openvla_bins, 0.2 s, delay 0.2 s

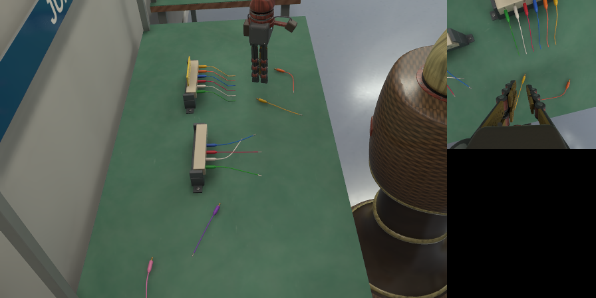R 111 -223 1245, 6 69 73, 26 -71 65, 24. Base. Camera 879, -7 -68 -73

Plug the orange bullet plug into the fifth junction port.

148 107 154 129 138 139 46 128 128 128
